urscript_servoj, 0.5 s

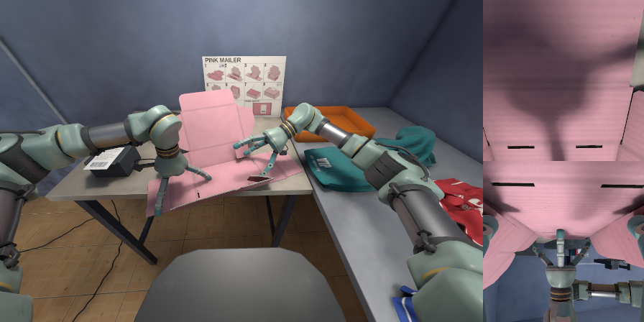R joints 77 30 -71 71 -77 93 18, 541 -37 916, -27 81 -52, -91 -4 41, 141, tips 0 -79 147, 68 39 148, -68 40 147. L joints 93 41 -91 109 -129 119 77, 464 211 856, -2 10 -99, 66 75 6, 142, tips 0 109 127, 96 -55 129, -95 -55 128. Torso joints 250. Base. Camera 108 -2 1293, 74 -2 -67, -2 -100 0
servoj([1.3492, 0.5220, -1.2434, 1.2315, -1.3471, 1.6218, 0.3171]) # right
rq_move(1) # right
set_thumb([0.000, -0.079, 0.147]) # right
set_index([0.068, 0.039, 0.148]) # right
set_middle([-0.068, 0.040, 0.147]) # right
servoj([1.6193, 0.7197, -1.5804, 1.9070, -2.2477, 2.0686, 1.3409]) # left
rq_move(0) # left
set_thumb([0.000, 0.109, 0.127]) # left
set_index([0.096, -0.055, 0.129]) # left
set_middle([-0.095, -0.055, 0.128]) # left
set_torso([0.250])
set_base([0.000, 0.000, 0.0000])

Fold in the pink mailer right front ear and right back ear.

servoj([1.5068, 0.5554, -1.3869, 1.1635, -1.4979, 1.7693, 0.2395]) # right
rq_move(0) # right
set_thumb([0.000, -0.086, 0.144]) # right
set_index([0.075, 0.044, 0.144]) # right
set_middle([-0.074, 0.043, 0.145]) # right
servoj([1.6314, 0.6775, -1.6465, 1.8796, -2.2706, 2.1137, 1.3260]) # left
set_index([0.095, -0.055, 0.129]) # left
set_middle([-0.079, -0.047, 0.140]) # left
set_base([0.000, 0.000, -0.0004])
